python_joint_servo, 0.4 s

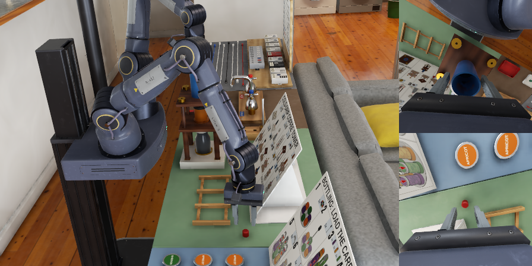R joints 0 54 -38 93 22 33 58, 467 -378 56, 0 0 -100, -99 14 0, 41. L joints -28 8 8 117 -18 68 -113, 310 90 341, -1 0 -100, -37 93 0, 74. Torso joints 586. Base. Camera 474 -1479 933, -10 88 -46, 99 7 -7
right.servo_j([0.005, 0.946, -0.657, 1.623, 0.376, 0.571, 1.016])
right.gripper.move(0.041)
left.servo_j([-0.491, 0.143, 0.135, 2.037, -0.320, 1.195, -1.978])
left.gripper.move(0.074)
torso.move(0.586)
base.move(0.000, 0.000, 0.000)

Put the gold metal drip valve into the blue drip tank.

left.servo_j([-0.503, 0.108, 0.152, 1.953, -0.298, 1.316, -1.992])
